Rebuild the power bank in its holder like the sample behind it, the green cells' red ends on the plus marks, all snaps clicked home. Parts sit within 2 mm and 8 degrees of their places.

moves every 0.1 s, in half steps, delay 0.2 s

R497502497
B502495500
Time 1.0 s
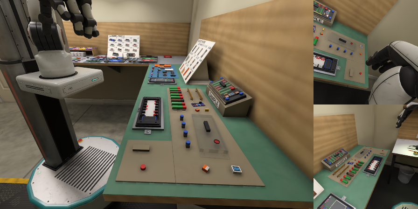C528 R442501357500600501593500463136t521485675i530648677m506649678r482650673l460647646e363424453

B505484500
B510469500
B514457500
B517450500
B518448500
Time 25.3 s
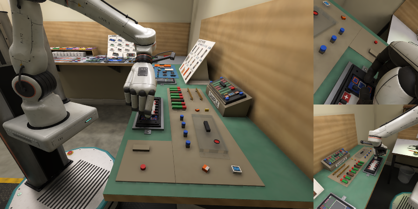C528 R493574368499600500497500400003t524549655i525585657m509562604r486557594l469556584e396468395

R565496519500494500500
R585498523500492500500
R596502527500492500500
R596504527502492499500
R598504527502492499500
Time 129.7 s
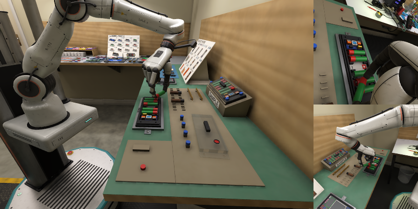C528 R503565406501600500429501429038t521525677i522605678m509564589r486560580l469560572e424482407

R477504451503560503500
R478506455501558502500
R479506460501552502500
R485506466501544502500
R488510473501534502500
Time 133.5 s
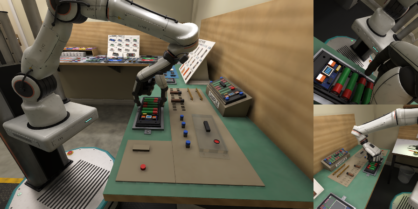C528 R493571389500600500400500506052t521516677i522616678m509562605r486557593l470556582e427484393

R503490531501498502500
R505500553500496500500l501499501
R504514554500496500500
R503528534
R502528512
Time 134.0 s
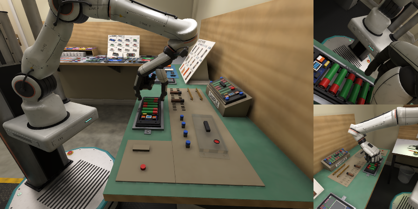C528 R494569400500600500400500504051t521516677i522616678m509561605r486557594l470555584e427484397

R501516502
hold
hold
R503504497t500505500i500495500
hold
Rt500505500i500495500
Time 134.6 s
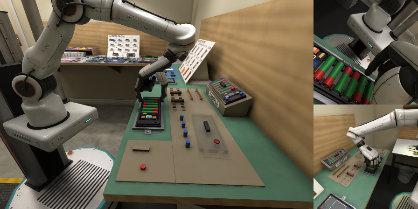C528 R494572402500600500400500504051t521516677i522616678m509562605r486557594l470555584e428485397

Rt500504500i500495500
Rt500504500i500495500
Rt500504500i500495500
Rt500504500i500495500
Rt500505500i500495500
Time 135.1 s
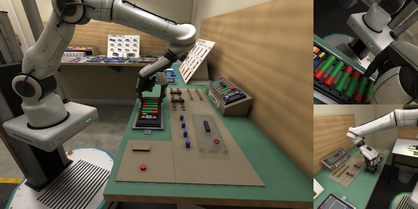C528 R494572402500600500400500504041t521523677i522609678m509562605r486557594l470555584e428485397

Rt500502500i500498500
Rt500506499i500494499m500500496r500501496l500501497
Rm500499495r500500496l501500496
Rt501508499i501492499r500500496l501501496
Rt501506499i501495499m500500498r500500498
Rt500502500i500498500m500501501r500501501l500500501
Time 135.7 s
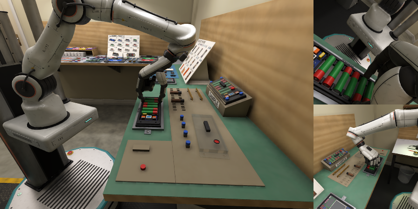C528 R494572402499600500400499504037t521525677i521606678m509561601r486557590l470556581e428485397

Rt500499500i500501500m500501502r500500502l499500502
Rt500498500i500502500r500500502
Rt500498500i500502500l500500501
Rt500497500i500503500
Rt500495500i500506500m500500501
Rt500493500i500511500m500500502r500500501l501500501
Ri500508500m500500503r500500502l501500502
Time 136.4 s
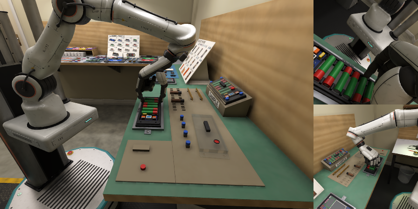C528 R494572402500600500400500504042t521522677i521609678m509562602r486557591l469556582e428485397

Ri500503500
Ri500499500
hold
R500500497
R500488497
R500476497
R503480497
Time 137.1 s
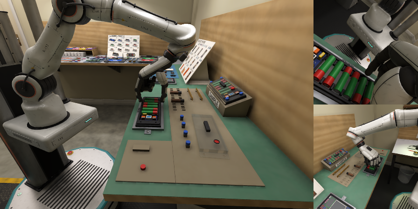C528 R494572402499600500400499504052t521516677i521617678m509562605r486557593l470556584e428484397

hold
hold
R500504497
hold
hold
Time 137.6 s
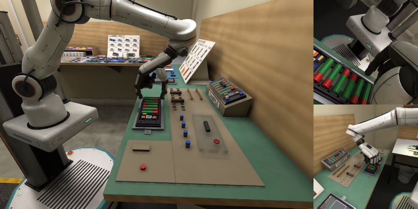C528 R494568402500600500400500504052t521516677i521617678m509562605r486557593l470556584e428484397

R507496502501490502500t500506500i500494500
R515490506501476502500t500511500i500489500
R523492512498462501500t500512500i500488500
R530500517498452501500t500511500i500488500
R535504520498444501500t500510500i500488500
R538504520498438501500t500509500i500488500
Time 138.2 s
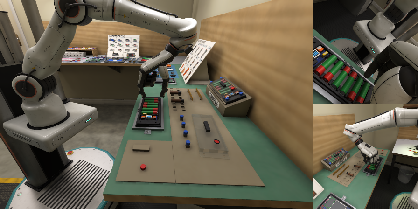C528 R498566404499600501402499483035t521527677i521605678m509562605r486557593l470556584e430487401

R539502522498436501500t500510500i500488500
R539502522498436501500t500511500i501488500
R541504521497436500500t500511500i500494500
R538504520499438498500t500502500
R539502522499436498500t501503499i501494499m499500499r499500499l500500499
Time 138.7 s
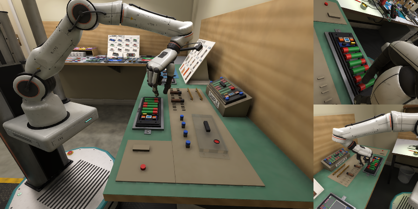C528 R507566409497600499424497435013t521541677i522589678m509562605r486557593l470556584e432490409

R538500520499436498500t500502500i500497500m499500500r499500500l500499501
R536502522499436498500t500502499i500498499
R538502520497436497500t500506499i500496499m500500497r500500498l500500498
R539502522499434496500t500499500i500501500m500500501r500500501l501500500
R538502523499436496500t500502500i500498500m500500499r500500499l501500499
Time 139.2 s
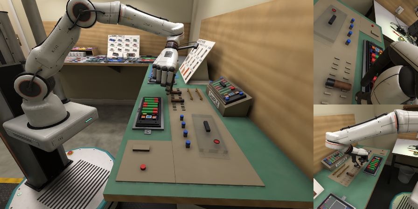C528 R518567416497600496479495402003t522547676i523582678m508562605r486557593l470555585e426486414

R536502522499436496500t500503499i500497499m500500496r500501496l501501497
R536502522500438497500r500500496l501500496
R538502520502438496500t499499501i499504501m500500503r500500502l500500502
R537502519501436494500m500500503r500500503l500500503
R535502520501436494500t500498501m500500503r500500503l500500503
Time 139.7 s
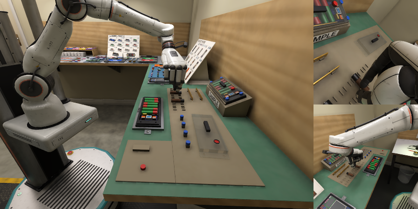C528 R527567421500600494533494406000t522552675i523577676m509562601r486557590l470556581e419481414

R535502520502438496500m500500501r500500501
R537502519502438496500i500501500r500500501
R537502519503436495500m500500501
R534502519503440495500
R534502516503444495500
